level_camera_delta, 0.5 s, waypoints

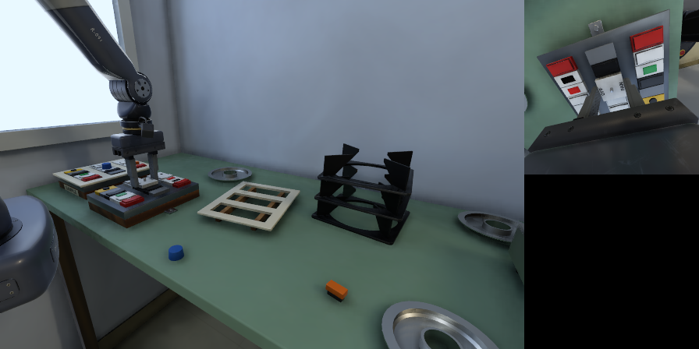R -302 219 604, 0 100 0, -55 0 -84, 44. Base. Camera 1085, 0 32 95, 100 -1 0

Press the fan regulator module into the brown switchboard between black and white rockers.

R499527499500500500488 B500500500
